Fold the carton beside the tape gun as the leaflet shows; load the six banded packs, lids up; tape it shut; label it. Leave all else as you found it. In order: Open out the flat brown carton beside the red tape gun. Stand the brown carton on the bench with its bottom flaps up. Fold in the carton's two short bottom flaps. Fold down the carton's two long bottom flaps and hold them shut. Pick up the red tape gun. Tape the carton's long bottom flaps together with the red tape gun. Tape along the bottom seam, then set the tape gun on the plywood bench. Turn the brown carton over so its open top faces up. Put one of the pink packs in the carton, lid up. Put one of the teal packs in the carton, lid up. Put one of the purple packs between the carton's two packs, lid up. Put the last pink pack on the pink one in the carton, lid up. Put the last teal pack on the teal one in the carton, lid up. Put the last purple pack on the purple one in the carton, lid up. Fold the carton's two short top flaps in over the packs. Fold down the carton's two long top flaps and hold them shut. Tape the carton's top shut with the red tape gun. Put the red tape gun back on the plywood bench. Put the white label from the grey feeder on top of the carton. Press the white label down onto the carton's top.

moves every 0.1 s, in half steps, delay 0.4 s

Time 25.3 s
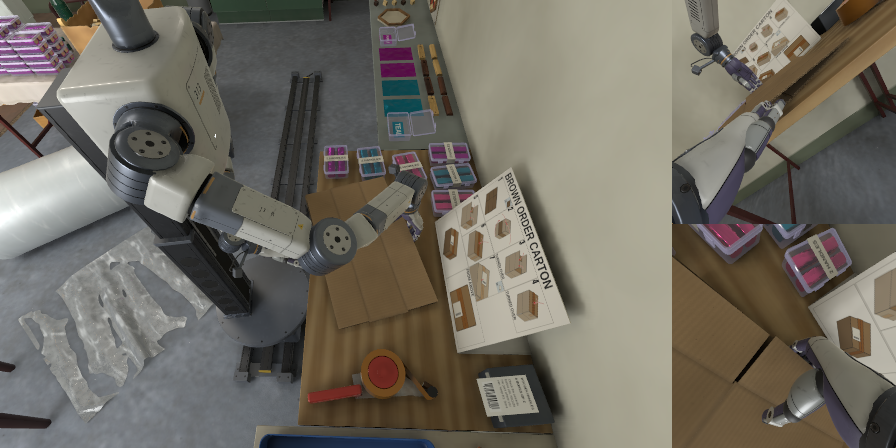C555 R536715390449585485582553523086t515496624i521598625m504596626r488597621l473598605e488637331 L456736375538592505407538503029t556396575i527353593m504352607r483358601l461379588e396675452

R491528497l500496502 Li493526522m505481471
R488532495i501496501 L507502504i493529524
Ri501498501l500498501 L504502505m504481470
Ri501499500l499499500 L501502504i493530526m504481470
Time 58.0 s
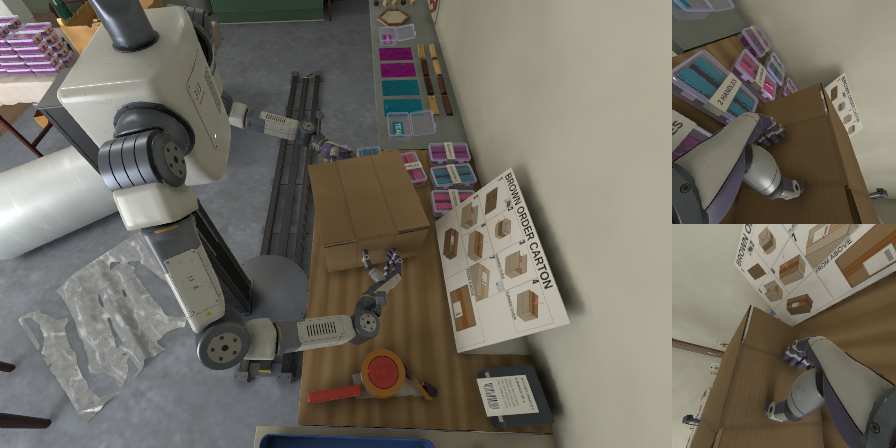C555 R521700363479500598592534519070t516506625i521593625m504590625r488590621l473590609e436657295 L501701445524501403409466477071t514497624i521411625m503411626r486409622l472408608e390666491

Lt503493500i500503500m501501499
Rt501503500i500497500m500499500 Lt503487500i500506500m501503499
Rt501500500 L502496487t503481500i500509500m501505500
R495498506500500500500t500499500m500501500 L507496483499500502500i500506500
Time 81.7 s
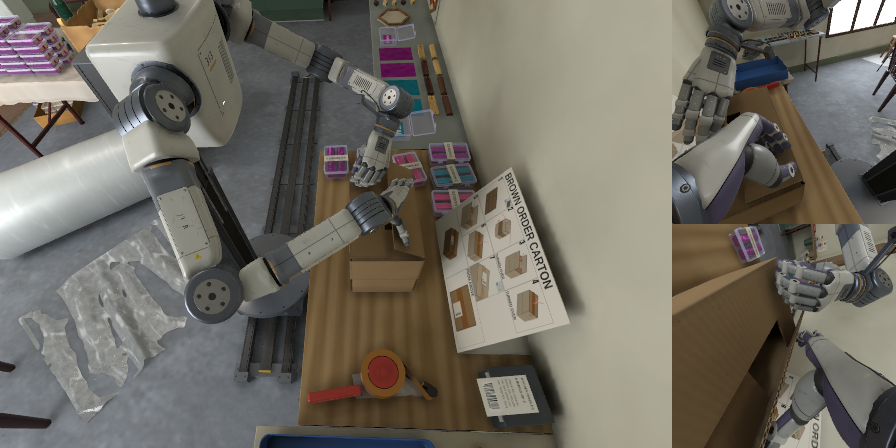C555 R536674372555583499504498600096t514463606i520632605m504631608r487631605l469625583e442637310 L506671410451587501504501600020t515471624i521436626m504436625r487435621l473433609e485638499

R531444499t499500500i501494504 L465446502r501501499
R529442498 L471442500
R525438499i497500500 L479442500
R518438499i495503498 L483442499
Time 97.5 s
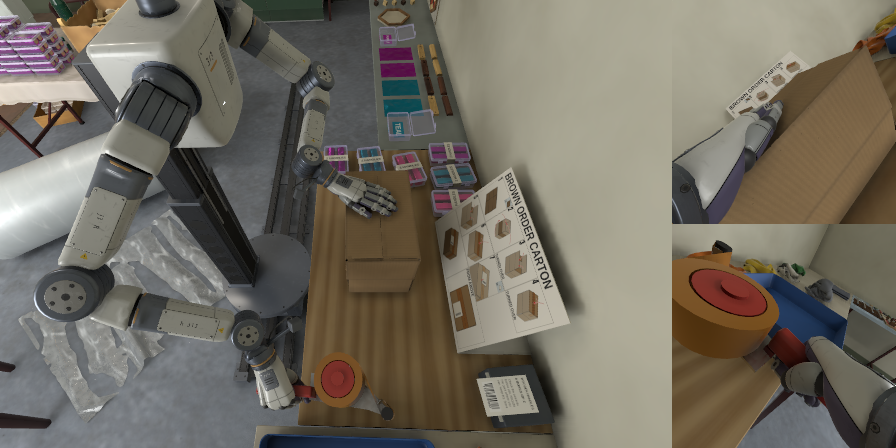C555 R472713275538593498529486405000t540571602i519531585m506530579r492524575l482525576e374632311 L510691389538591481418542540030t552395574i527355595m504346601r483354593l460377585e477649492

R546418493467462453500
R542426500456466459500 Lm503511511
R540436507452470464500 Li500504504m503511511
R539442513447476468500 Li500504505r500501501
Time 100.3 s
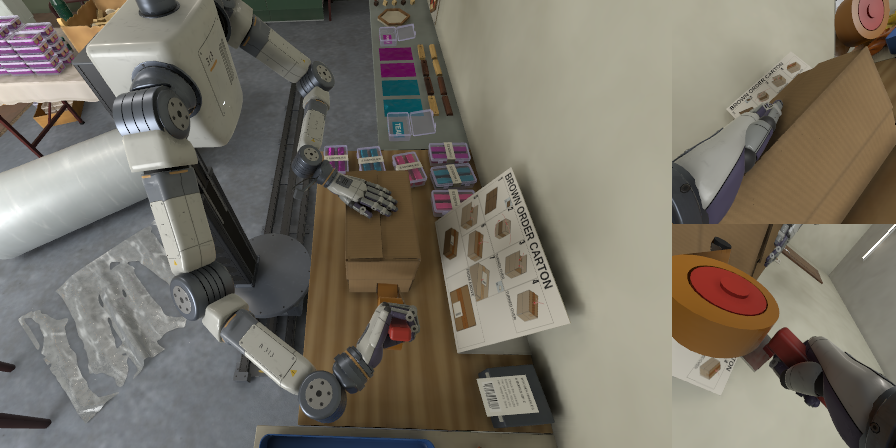C555 R536646301599504512489488599000t543571601i517533581m506530579r492524575l483525576e427650316 L511691389538591481419542539028t552395574i527357597m504347602r482355597l460377585e477649492

R497500509
R487502533503502503500 Lt499501502i500504504
R481502548505504503500
R483502549
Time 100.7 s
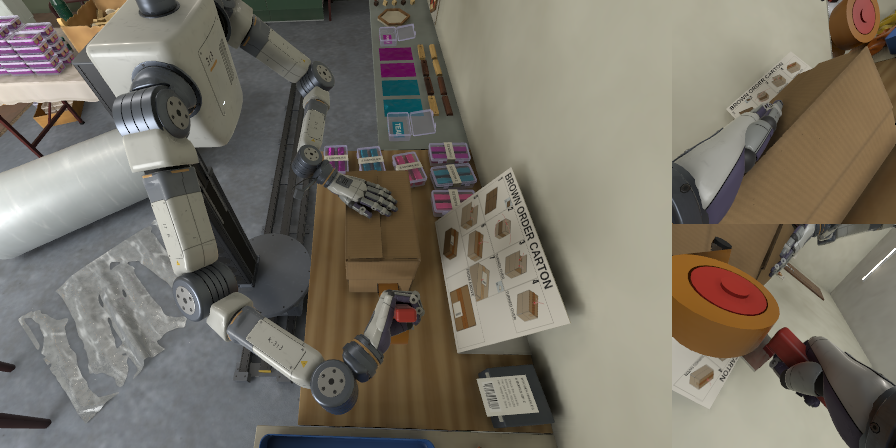C555 R537646303599504514486491599000t543571601i517533581m506530579r492524575l483525576e427650316 L511691389538591481419542540029t552395574i527357597m505347602r482355597l460377585e477649492

R492498542
R500498535e488516516
R502498529 Lr500501502
Li499503504m502511510
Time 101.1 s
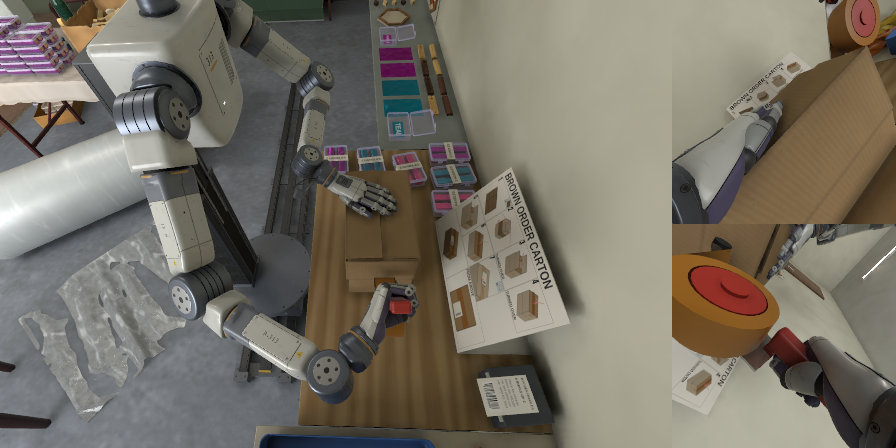C555 R534646309599505513488489599000t543571601i517533581m506530579r492524575l483525576e421653318 L511691389538591481418542539029t553396574i527357597m505347602r482355597l460377585e477649492

R502500508505500503500i499500498
R504502505t500515486i499500497 Lr500502503
Li499503503m502511511
Rt501515485
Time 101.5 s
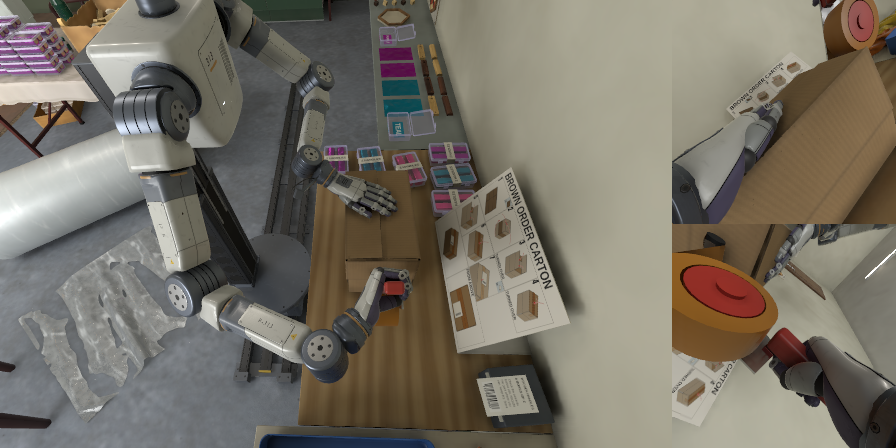C555 R533646314599504512488491599000t544570601i517533581m506530578r492525576l482526577e419655320 L511691389538591481418542539029t552396574i527357597m505347602r482355597l460377585e477649492

R502500508i499501497 Lr500501502
R503498510 Lr500501501
Lr500502502
R502500508t499515486
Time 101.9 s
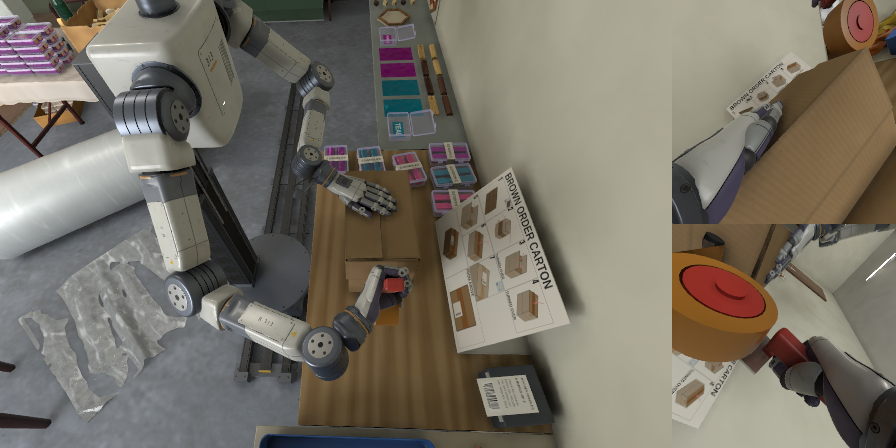C555 R533646315599505513488492599000t544570601i517533581m505530578r492525576l482526577e419655320 L511691389538591481419543539029t552396574i527357597m504347602r482355597l460377585e477649492

hold
Rt500515485 Li500503503m502510510
Ri499501496 Lt499500501
R504492505 Lr500501500
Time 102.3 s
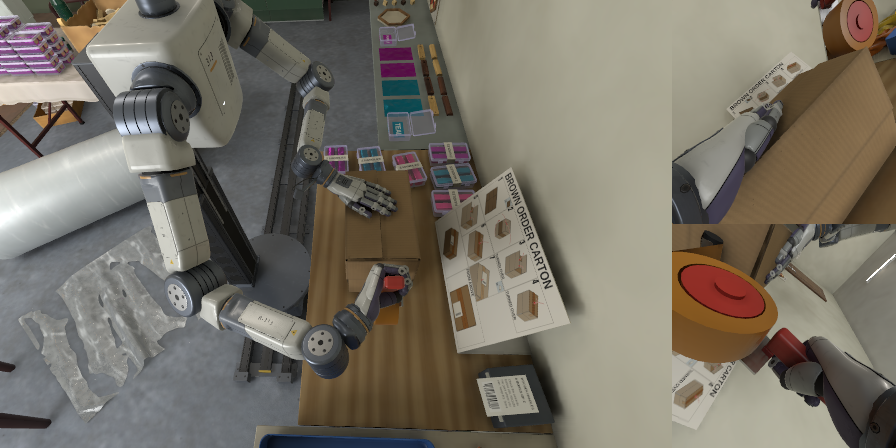C555 R533645316599505513488493599000t546570601i516533581m505530578r492525576l482526577e419655320 L511691389538590481419543539029t552396575i527357597m504347602r482356598l460377585e477649492

R503478503t501516484
R503464503 Lr500501500
R503458503 Lr500501499
R503458503 Li500502503r500500498
R503458503 Lr499500497
R503456503 Lr499499496
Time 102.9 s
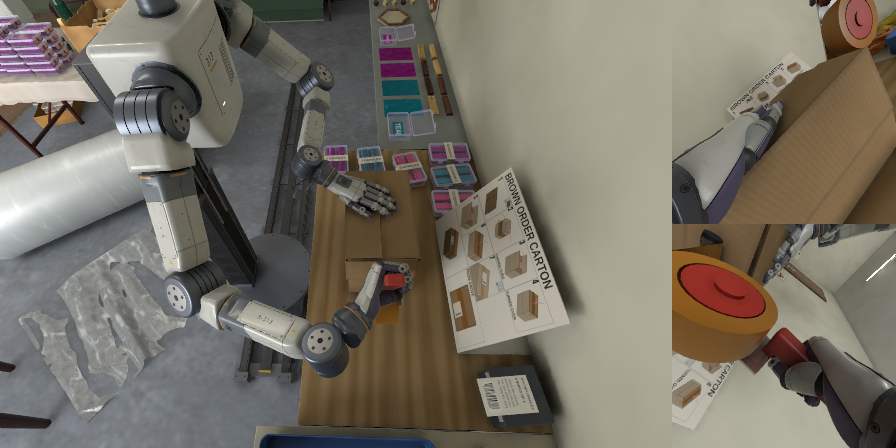C555 R533642316599505513488493599000t547570600i516533580m505530578r492525576l482526577e419654319 L511691389538590481419543539028t552395574i527357597m504347602r482356598l460377585e477649492

R503458503 Li500502502m503510510r499499496
R503460511505502503500 Li500503503r500498495
R504464526501502502500 Lr501501502
R503470539496502501500 Li500503503r501502504
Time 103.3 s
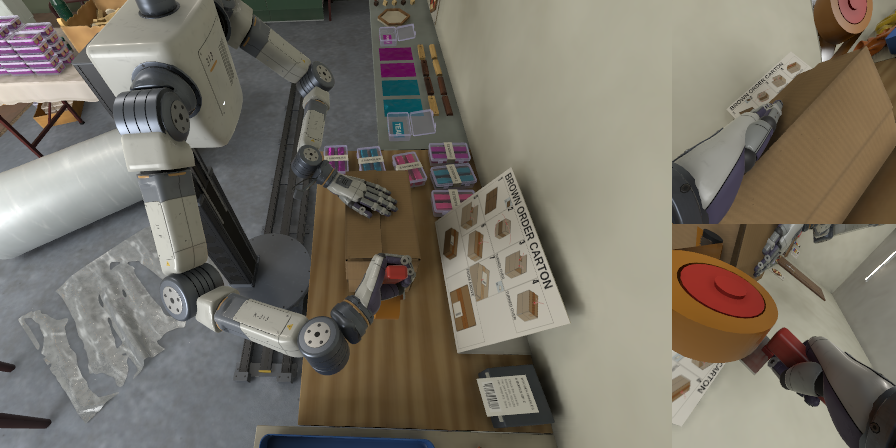C555 R533635316599505513487493599000t547570600i516533580m505530578r492525576l482526577e419652317 L511691389538590481419543540029t552395574i527356597m504347602r482355597l460377585e477649492

R503478545492500500500
R505486544490502501500e496500501 Lt499501502r500502504
R505490544488502502500 Lr500501502
R505494544488502502500
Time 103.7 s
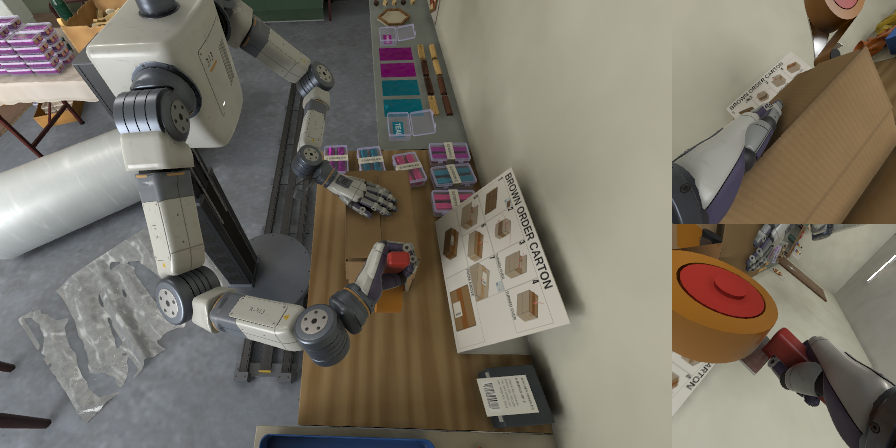C555 R533627319599505513488497599000t547570600i516533580m505530578r492525576l482526577e419649314 L510691389538591481418542539029t552395574i527356596m504346602r482355595l460377585e477649492

R505498544488500502500
R506502546488502502500
R506504548488502502500
R506504555488502502500 Li500503504
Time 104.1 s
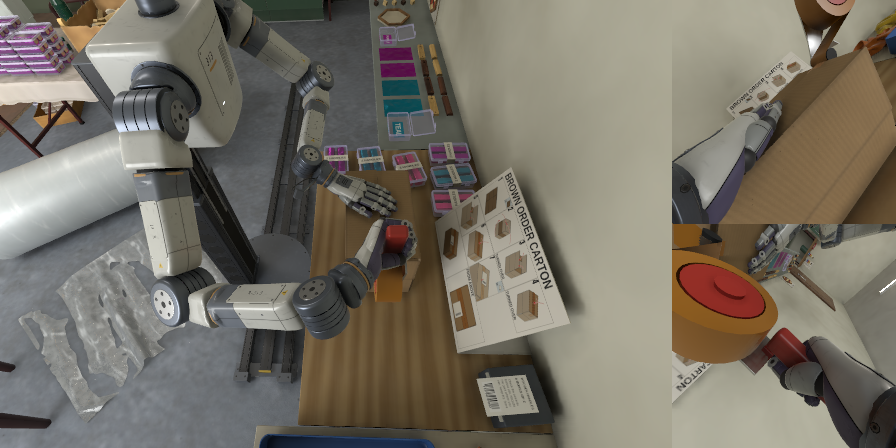C555 R534624327599507512488510599000t547569600i516533580m505530578r492525576l482526577e418647312 L511691389538591481418542539029t552395574i527356596m504346602r482355597l460377585e477649492

R506506561488502502500
R507508571486502502500
R508508577485502500500 Li500503503r500501502
R507508579487500500500e516498499 Lm502511511
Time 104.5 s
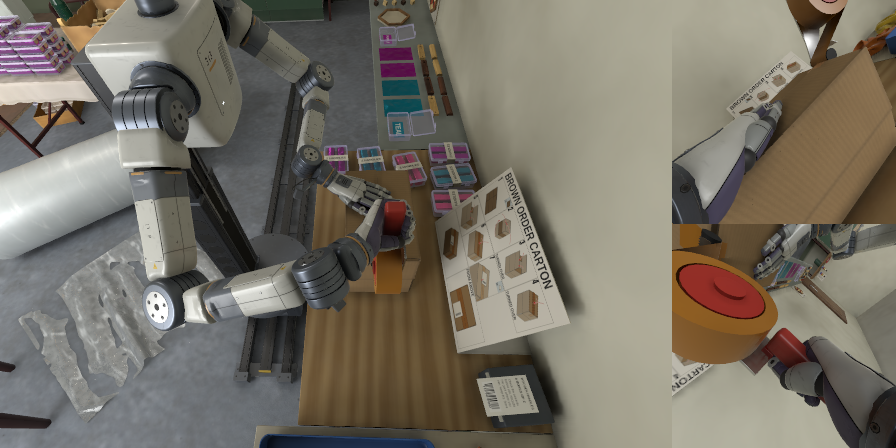C555 R534622334599509511488521597000t547569601i516533580m505530578r492525576l482526577e418644310 L510691389538591481418542539029t552395574i527356596m504346602r482355597l460377585e477649492

R507508577490500501500e521500502 Lr500502502
R507506579490502501500e528502504 Lr500504504
R507502579490502501500t499518483 Li499503504
R505498572496502501500t500518483 L500506506r500502502
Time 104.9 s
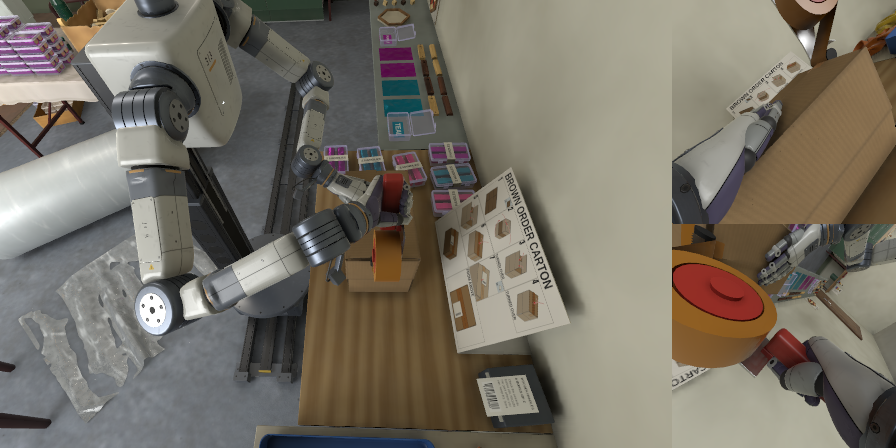C555 R534621345599511509488537592000t548568601i516533580m505530578r491526576l482527577e419639306 L510691389538591481418542539029t552395574i527356597m504346602r482354597l460377585e477649492

R504498555504504501500 L497486509t500501502
R505504538511504501500t499518483 L484474522507502510500i501502502m504511510r501501501e513482517
R504504528513504500500 L462474541507502510500t503500500i501500500e507486538
R503506524508502500500 L444482563507502508500t505500499i501499498m503507506r500499499e498492555
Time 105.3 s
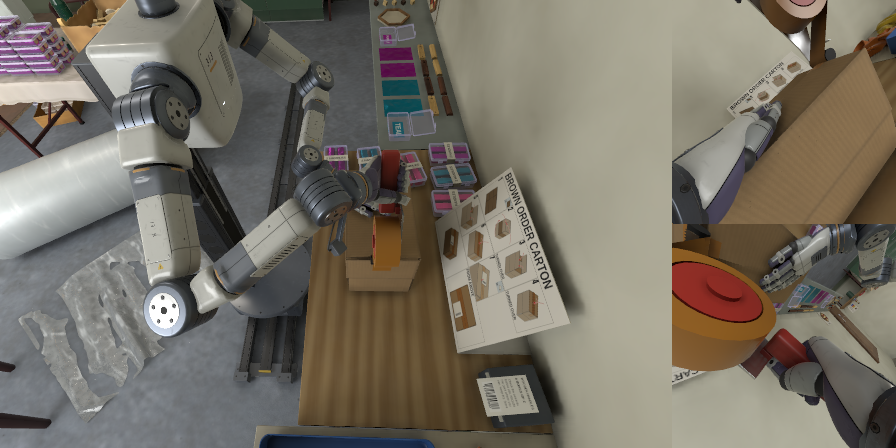C555 R534622360599512508486554583000t549568600i516533580m505530578r491526576l482527578e427635304 L511691390538591481418542539028t549395575i526357597m503347602r481355598l460377585e477649493

R502508527 L433490576505502509500i500498497m501503503
R504508526504502501500 L432492581504500507500m500501502r500499499
R504508526504502501500t499517483 L429494582504500507500t501500499m499501501
R504502522502502499500t500517483 L434498572504500505500m499500500e477500561
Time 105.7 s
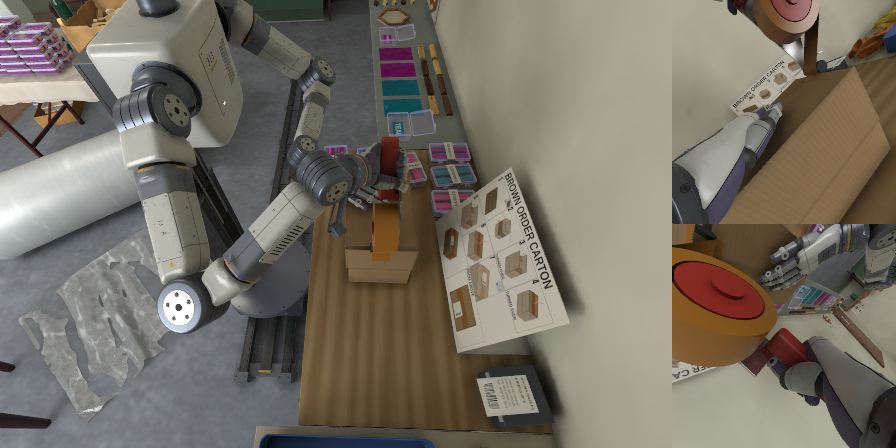C555 R535621365599513507487554583000t550569600i516533580m505530578r491526575l482527578e431636306 L504686397534593484417537541024t553396576i527358599m507356611r482356599l460377585e477648499

R502500520499500498500t500517482r499501499 L443506561504502505500m499499498
R500500521496500499500 L461520543m498498498
R498500521 L480538523501500504500m499498498
R499500517494502502500 L492540509m498496496
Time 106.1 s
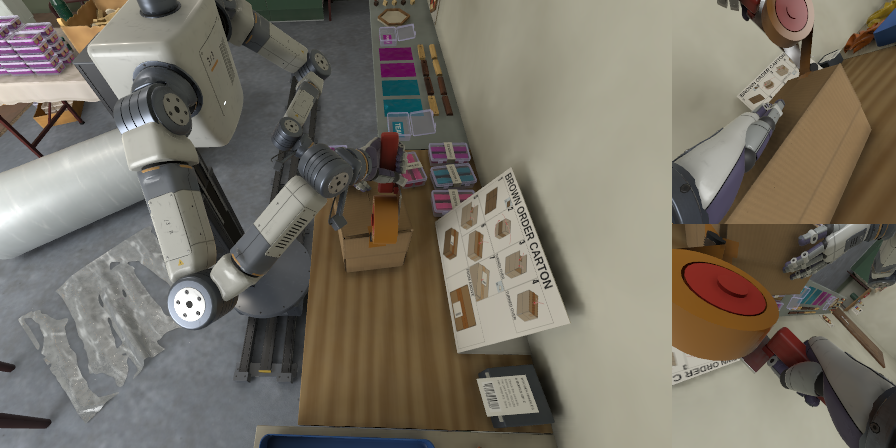C555 R535623370599513507487554583000t550570600i516534580m505530578r492525575l483526577e433638307 L492685410531594485416534542025t555396574i526357597m507356611r482355598l460377585e474649509

L499530504i500500501m498499498
Li500501502
Li500503504m498502503
R502500499 Li500505506m497502503r500503504
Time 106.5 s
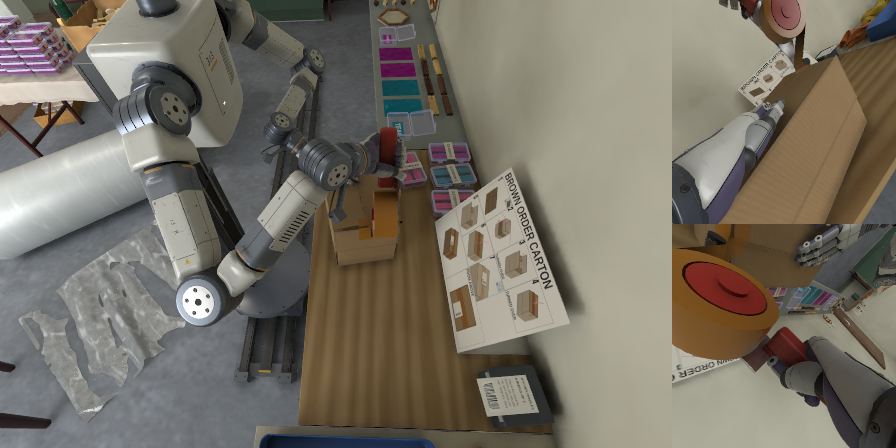C555 R535623374599512506488555582000t550570600i516534580m505530578r492525575l483526577e436640310 L486689417530594485416533542031t556396574i527355594m506345600r482354597l460377585e469649517

R502500506497498503500 Lr500504504
R503502530494498502500 Li500506507m498505506r500504505
R503504560490500503500 Li500507508m498505506l500501501
R503504579488500502500 Lm498505507r500505505
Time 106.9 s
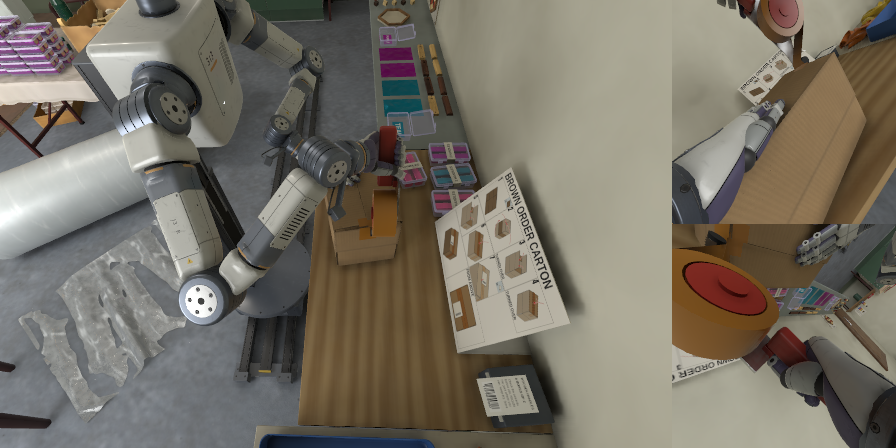C555 R535623374599512506488556582000t550570600i516534580m505530578r492525575l483526577e436640310 L486690418531594485416534542033t556396574i527353592m505343597r482353594l460377584e468650518

R503504585489500503500 Li501507508m498506507r500505506
R501506587490500503500 Li501507508m499507508r501505506
R502506589495502504500 Li501507508m500505506
R501508594497502503500 Li500508509m500507507
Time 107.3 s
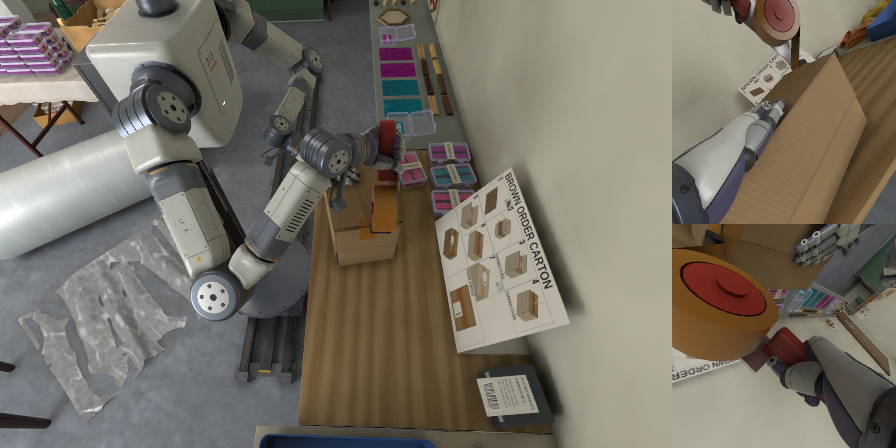C555 R535623381599513506488559580000t551569601i516534580m505530578r492525575l483526577e440642313 L486690417531594485416534542032t556396574i526354593m504344598r482353595l460377585e468650518

R503514593499502502500t499518481 Li500508509m500507508
R505516593498502501500r499500498 Li500509510m500507507r502504504
R505516593498502501500t500519481 Lm500507508r502504504
R505516593498502501500
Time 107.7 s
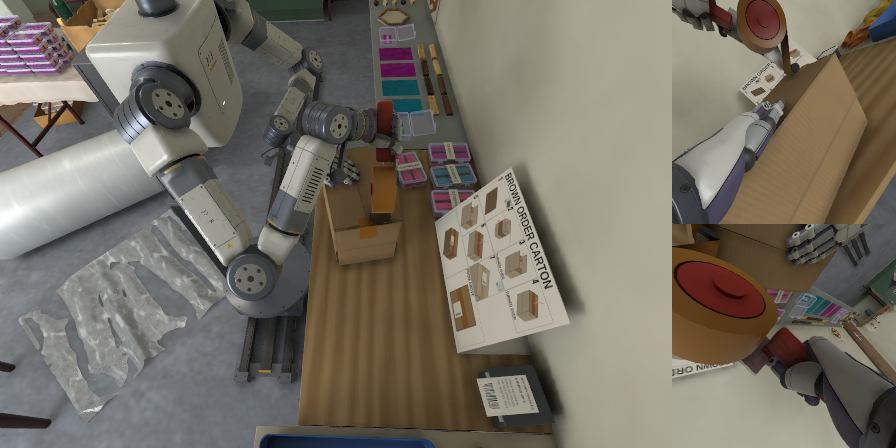C555 R536623399599514505487568572000t551569600i516534580m505530578r492526576l482527577e456645327 L486690418531594485416535541031t556396574i527355594m503345600r481355597l460377585e468650518

R505516593498500501500 L500516500i499509509r503503504
R504516591498500501500 Li499509509m501507507
R505516586498500501500 Li499509510r503503503
R504516582500500500500e524498558 Lm501507507
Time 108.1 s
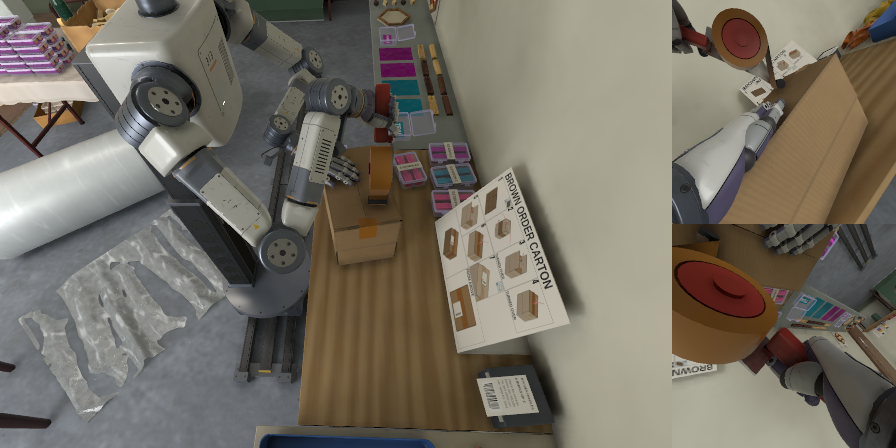C555 R536625416599515503487572569000t552568601i516534580m505530578r492526576l482527577e467647342 L486689418532594484416535541030t556396574i527355596m504346601r482356598l460377585e468650518

R505516580500500500500e531480541 Li499509509
R505516578500500500500e540462528
R504516576498500501500e543454525 Lm501507507
R504518568496500501500e539454526 Li498509509
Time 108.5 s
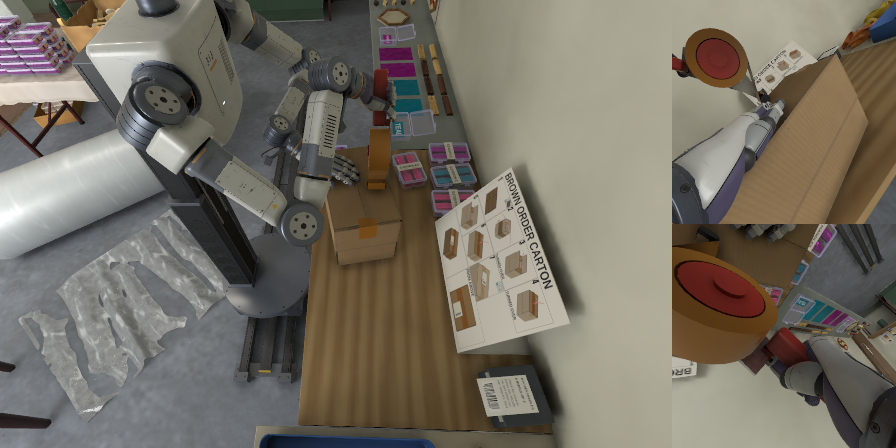C555 R536626430599515503487575565000t552568601i516534580m505530578r492526575l482527577e472647354 L486689418532593484416535541030t556396574i527356596m504347602r482356598l460377585e468650518

R504518561494500500500e533458528
R504520555492500500500e529458527
R503520553492500500500e528456529 Lm501507508
R505518551490500501500e526456530
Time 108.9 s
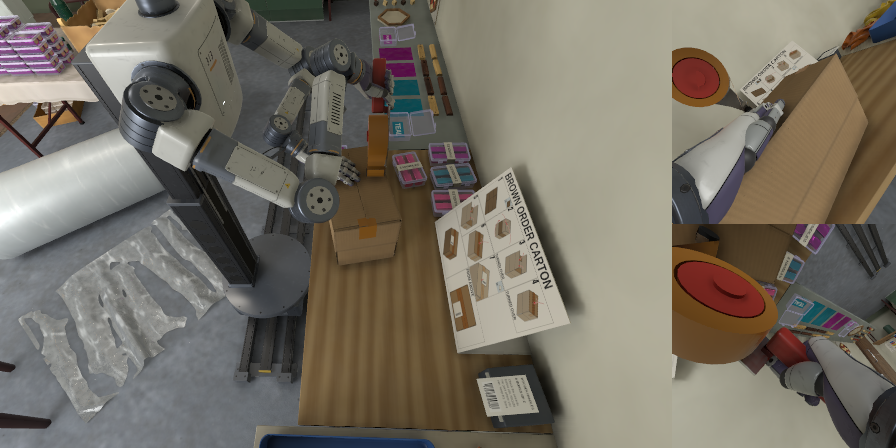C555 R537628447599516502486579560000t552568601i516534580m505530578r492526575l482527577e483636364 L486689418532593484416536541029t556396574i527357597m504347602r483356598l460377585e468650518

R504518547490500501500e522456533
R505524536489500499500e518460526
R503530524489500499500e515464514 Lm501507507
R502534514490500501500e514464511
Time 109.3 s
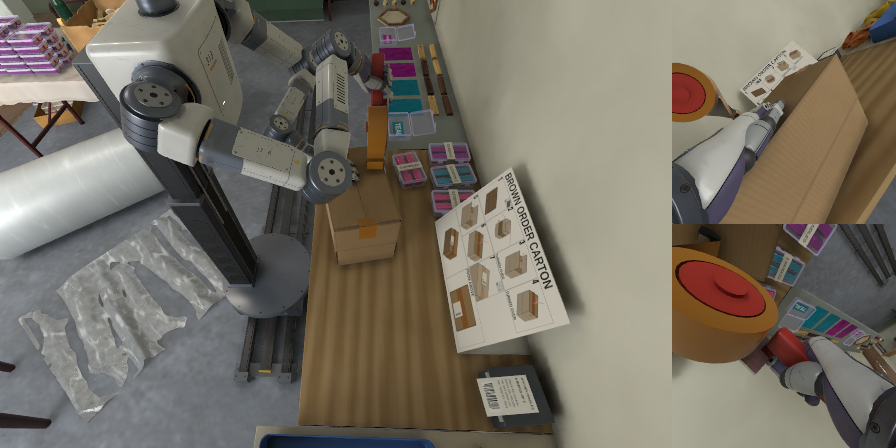C555 R537630455599516500486584553000t552569600i516534580m505530578r492526576l482527577e488629369 L486689418532593484416536541029t556396574i527357597m504347602r483356598l460377585e468650518

R503534510490500501500e512466505 Lr501502502
R506526505e506482500 Li497508508
R504516501e501498496
Re498508488 Lr501502503
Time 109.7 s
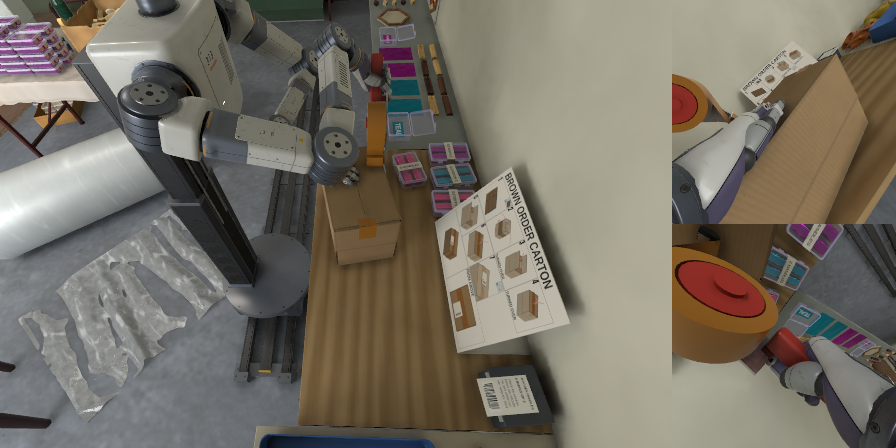C555 R537635462599516498486590542000t552568601i516534580m505530578r492526576l482527577e493618377 L486689418532593484416536541029t556396574i527357597m504347602r483356598l460377585e468650518

hold
hold
R505488496e504486484 Lm502507507r501501502
R505468496e510462484
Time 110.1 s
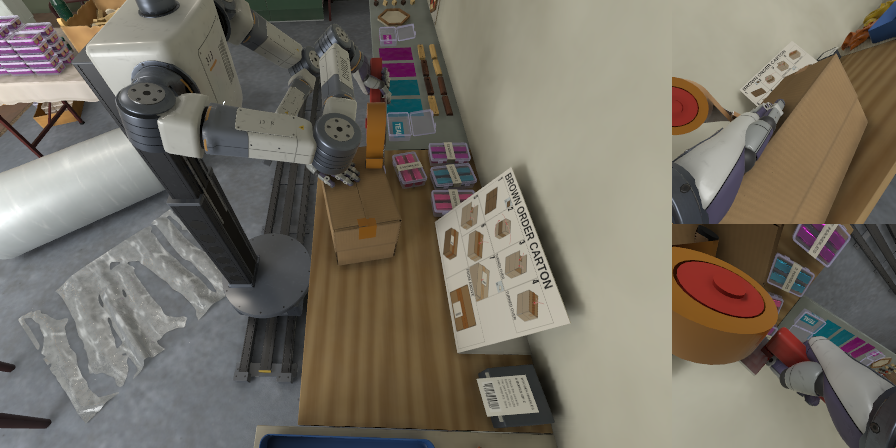C555 R537637463599517497485592537000t552568601i516534580m505530578r492526576l482527577e494614379 L486689418532593484416536541029t556396574i527357597m504347602r483356598l460377585e468650518

R506452498e511456486 Lr501501501
R502446493507500502500t498517482e508466485 Lr501501501
R497432468511502522500
R493418435515504542500 Lm502506507
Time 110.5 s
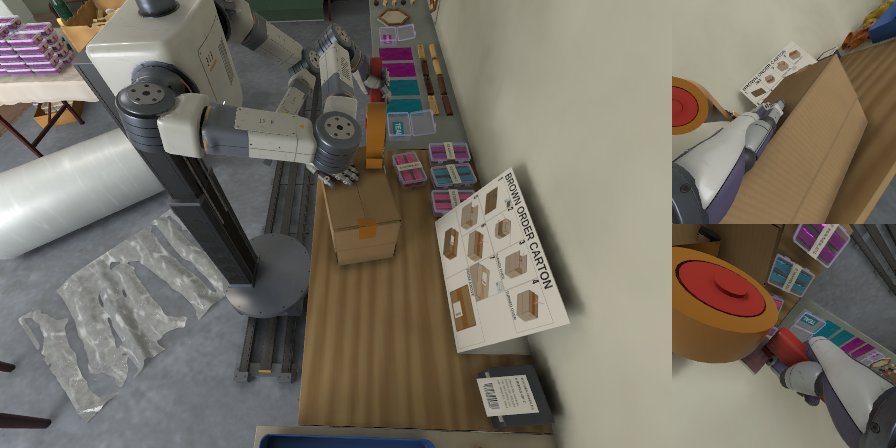C555 R537636463599517498485591538000t552569600i516534580m505530578r492526575l482526577e494613379 L486689418532593484416536541029t556396574i527357597m504347602r483355598l460377585e468650518

R487408414520500552500t499517482
R481410408522494552500 Lr500501500
R476414405525488547500t500518481 Lr500500499
R475422403525484541500 Lr500500499
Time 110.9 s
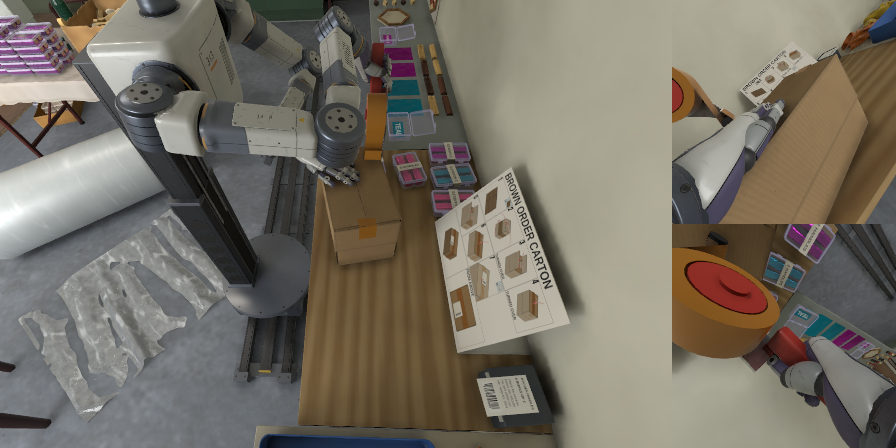C555 R536623458596528498476585546000t551570600i517534580m505531578r492525575l483526577e496604372 L486689418532593484416536541029t556396574i527357597m504347602r483356599l460377585e468650518

R477432396529482533500 Lm502506506r500500499
R479444389530482524500 Lr500500498
R483456380532484517500 Lr500500498
R487468379533484511500 Lm503506506r500499497
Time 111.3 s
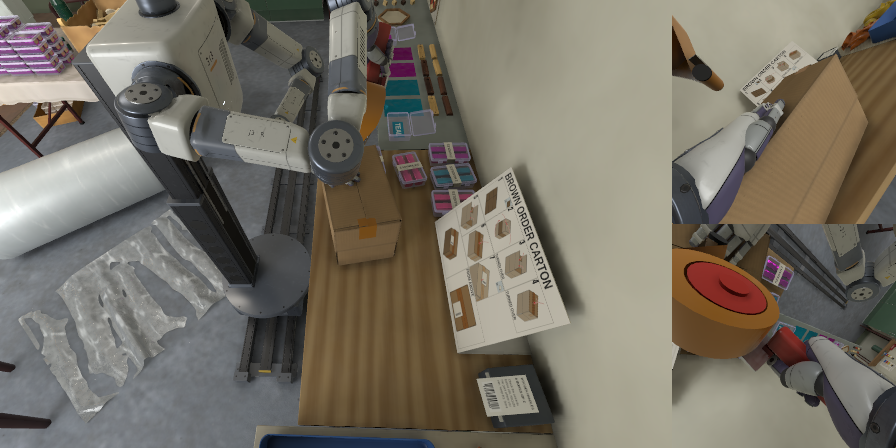C555 R532609443585552509452568555000t552570601i517534580m505531578r492525575l483526577e495602360 L486689418532593484416536541029t556396574i527357597m504347602r483356599l460377585e468650518

R492480375532486503500 Lr500498496
R496492374530488495500 Lr499498495
R500504375526492488500 Lr499497494
R503514378523496485500 Lr499496492
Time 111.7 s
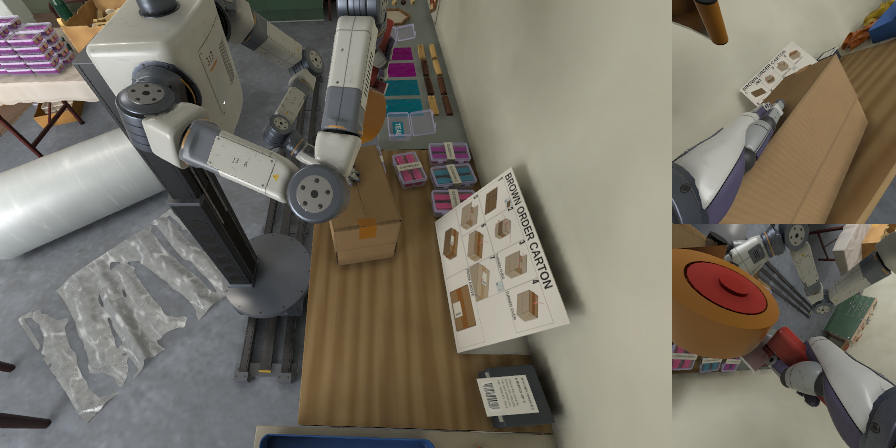C555 R527599420574558533436546562000t552569601i517534580m505531578r492525575l483526577e485608335 L486689418532593484416536541029t556396574i527357597m504347602r483356598l460377585e468650518

R508524381517500480500 Lr500500501
R513532383512504478500 Lr500501502
R518538386507508475500e400534451 Lm503507508r501504506
R523544389503512476500 L502516499
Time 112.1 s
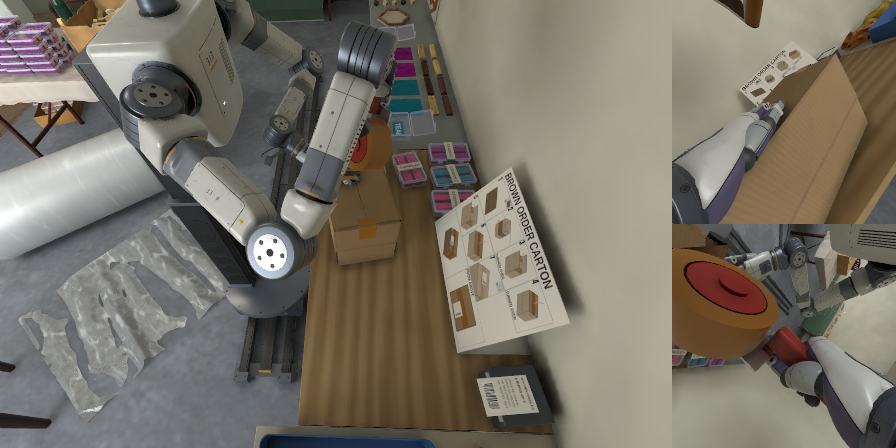C555 R527598400575547547435538566000t552569601i517534580m505531578r492525575l483526577e472616320 L486689418532594484416535541030t556396574i527357597m504346601r482353594l460377585e468650518

R524548391499514477500 L507516494506502507500
R524550393498514480500 L514516485506504507500
R525552394501516483500 L524516474505508509500r500501502e525490478
R525556394504518486500 L531516464505510509500r500501501e530486474
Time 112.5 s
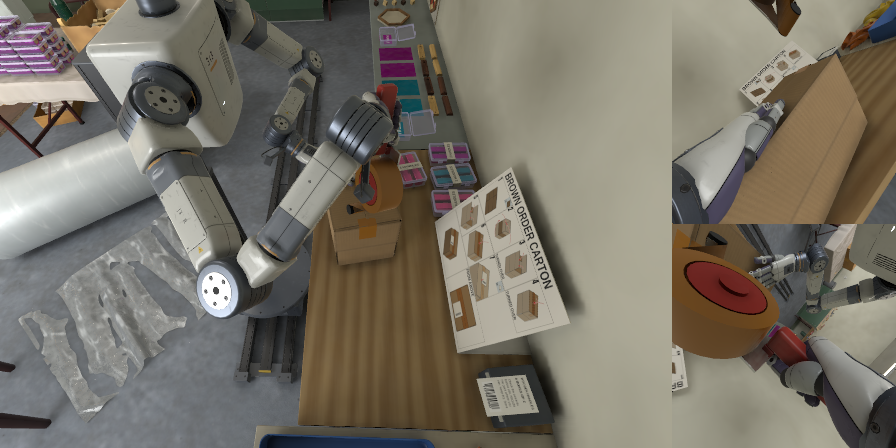C555 R529603377582530548443542571000t552569601i517534580m505531578r492525575l483526577e452624307 L486689418531594484416535541030t556396574i527357597m504346601r482354596l460377585e468650518

R523560395508520491500 L536516460507510508500i501507508
R519560396511520495500e451536511 L536516460507510508500m504507507
R513562398518520499500 L536516460507512510500i502507508r500501501
R509564399525520501500 L536516460505512511500i502506507r500501502
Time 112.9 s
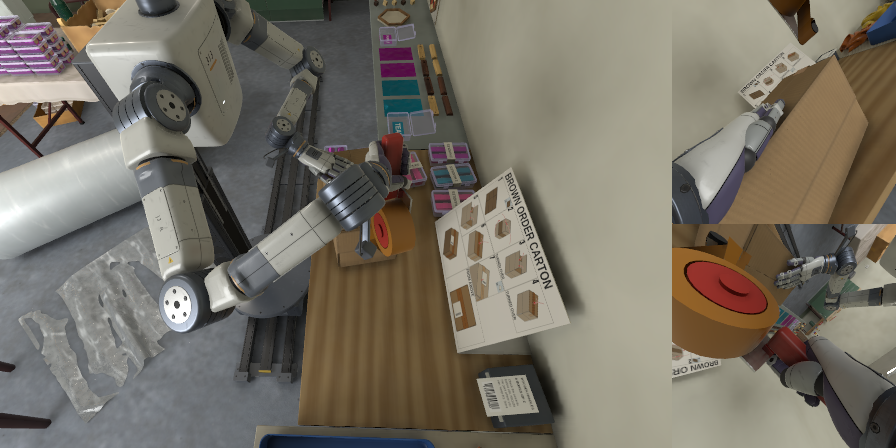C555 R534614354591515539459547578000t552570601i517534580m505531578r492525575l483526577e433630302 L489689414532593483418536544029t556396574i524357597m503346602r482355597l460377585e471649515

R503566399537520504500 L536516460507512508500m505507508
R499568398543518506500 L538516459507510508500i502506506
R497566399550518506500 L536516460507510508500i501507508m504508508
R497564399554516507500 L535516462507510510500i501506506m504506506r499501501e528480469
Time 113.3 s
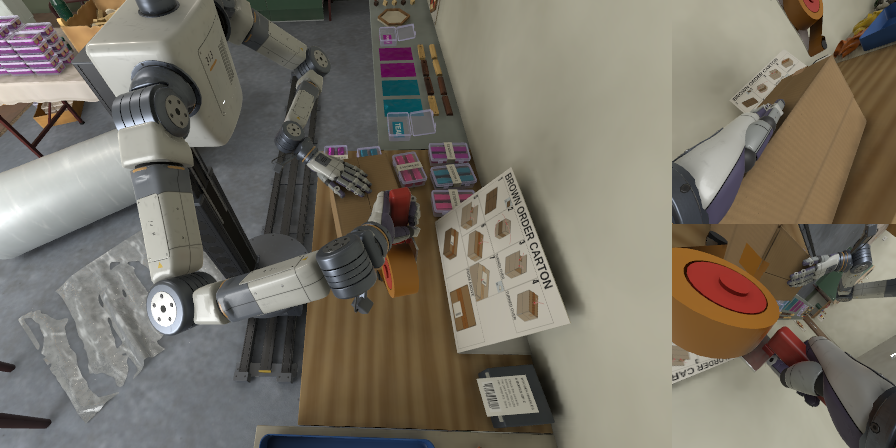C555 R537625334595508529470538587000t552570601i517534580m505531578r492525575l483526577e424638305 L495689406530593481421536549030t556396574i526357597m504346601r483355597l460377585e475647511

R497564399560516505500 L528516469507510510500i501506506m504506506r499500500e527480471
R497558407557514504500 L524516474m504507507e522484475
R501540439539510503500 L514516485507504508500i501506505e514490483
R500518473518504503500 L508516491
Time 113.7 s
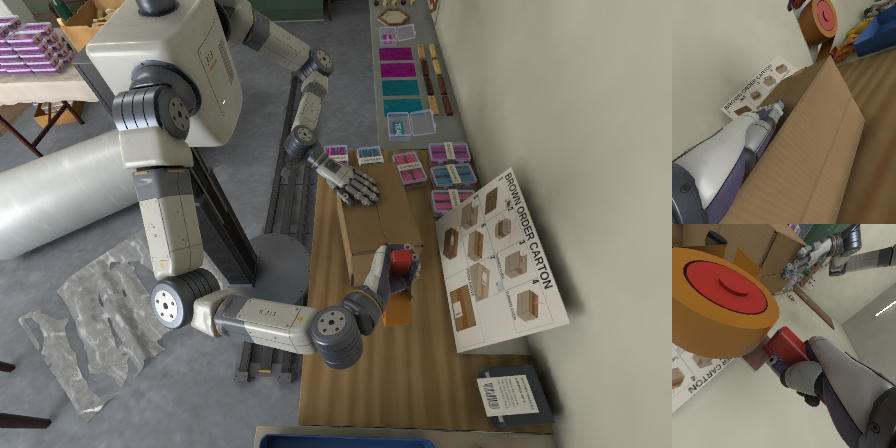C555 R536636317598504520479512597000t552569601i517534580m505531578r492525575l483526577e421644310 L501689400530593480423536553029t556396574i526357598m505347602r483355598l460377585e477646507

Li500506505m503507507r499500500
L502516499
Li500507506m502507507
L502508499i500507507r500501501
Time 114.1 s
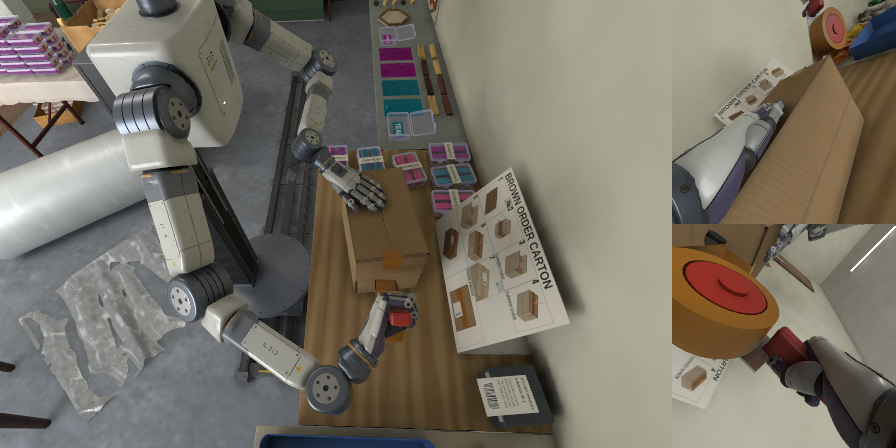C555 R535645302599499513487480597000t552569601i517534580m505531578r492525575l483526577e425650315 L504689396529593479425536556029t556396574i527357597m505347602r482355597l460377585e480644504

R504500499 L502492499
L502476499
L504466499m501506506
L501466498i499503503m500503503
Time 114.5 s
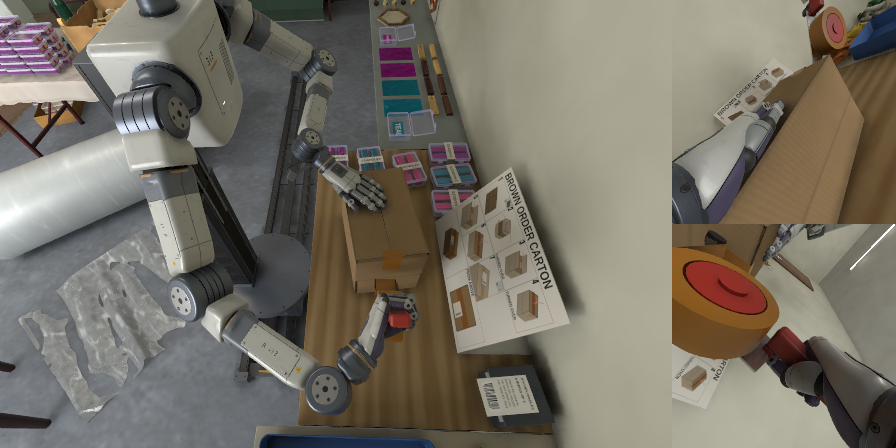C555 R535645302599500513487480597000t552569601i517534580m505531578r492525575l483526577e425650315 L504689396529593479425536556029t556396574i527358597m505347602r482355597l460377585e480644503

Li499497497m499497498
Li499494495m498494494
Li500494495m498494494
Li500496496
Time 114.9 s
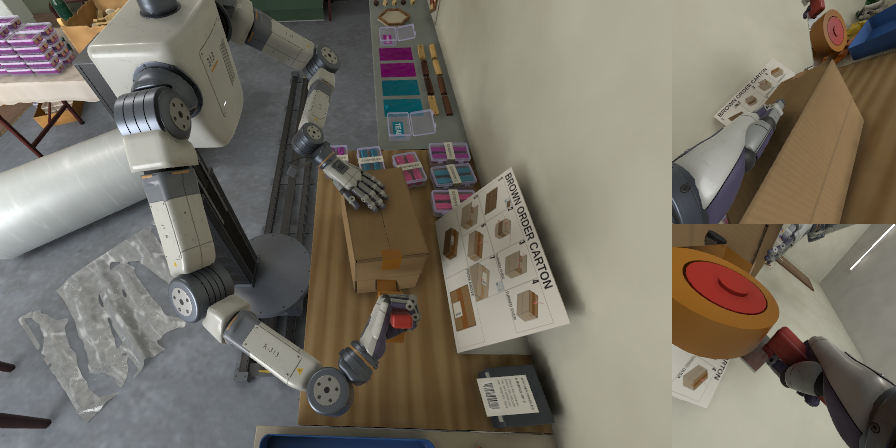C555 R535646302599500513487480597000t552569601i517534580m505531578r492525575l483526577e425650315 L504685396526595481424532557022t556396574i527364604m507353608r482356598l460377585e482642503

R501500502 L495500506500498500500i500498498
R507500508501496502500 L464500527500486500500e486514508
R515500516499492502500 L430500552500472500500e469534514
R521500523498490501500 L408500569500462500500e454548514
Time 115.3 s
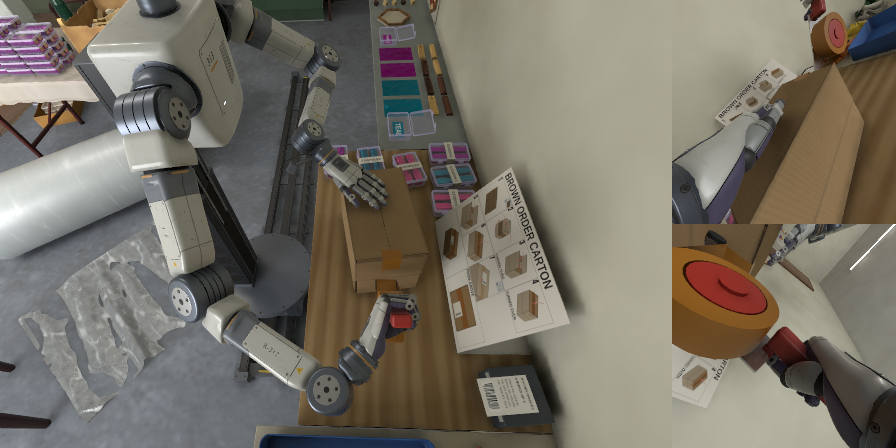C555 R535645302599500514487480597000t552569601i517534580m505531578r492525575l483526577e425650315 L504683396525595481424531557028t556396574i527358599m505347603r482356598l460377585e483640503

R521500523496490501500 L411500571500462500500e450552509
R522500525498490501500 L424510560500468500500e454546506
R523502522497490503500 L442524544500476500500e459538504
R523502522497490503500 L468542524502486499500e470526503
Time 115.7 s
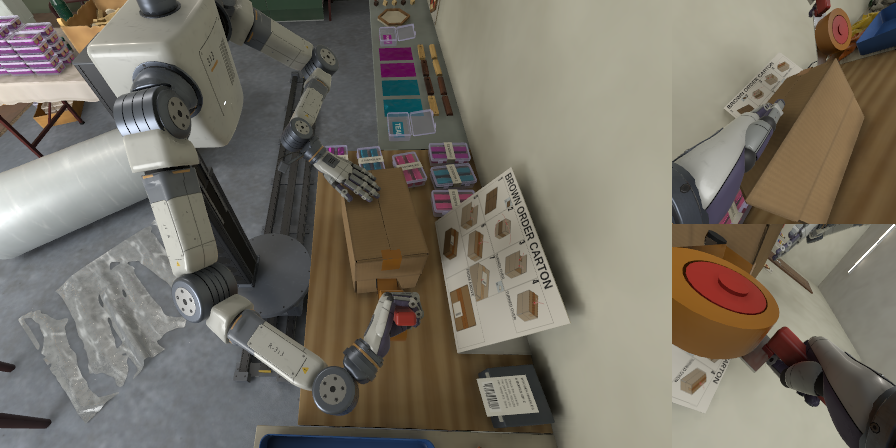C555 R538646304598500517483481597000t552569601i517534580m505531578r492525575l483526577e428649315 L494683404528595485417532545030t556396574i526356597m504346602r482355598l460377585e478646505

R523502520497490503500 L486550510e480516502
R520500523498492501500 L499538502
R514500527498494501500 Lm500501501
R507500529 Lr501502502
